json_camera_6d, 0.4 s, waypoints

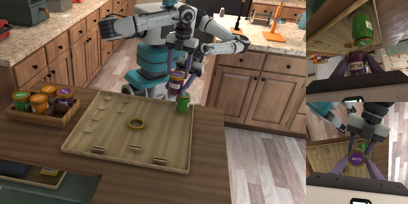R 109 -126 1173, -8 84 54, 90 29 -33, 70. L 100 -61 1209, -54 75 -37, 82 36 -45, 67. Base. Camera 1636, 8 -84 -54
{"right": {"position": [0.109, -0.126, 1.173], "rotation": [0.435, -0.460, 0.774, 0.897, 0.293, -0.330], "gripper": 0.070}, "left": {"position": [0.100, -0.061, 1.209], "rotation": [0.205, 0.548, 0.811, 0.817, 0.361, -0.450], "gripper": 0.067}, "base": [0.000, 0.000, 0.000]}

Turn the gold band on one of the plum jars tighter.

{"right": {"position": [0.109, -0.128, 1.173], "rotation": [0.643, -0.372, 0.670, 0.762, 0.397, -0.511], "gripper": 0.061}, "left": {"position": [0.101, -0.061, 1.208], "rotation": [0.200, 0.545, 0.814, 0.823, 0.358, -0.441], "gripper": 0.061}, "base": [0.000, 0.000, 0.000]}
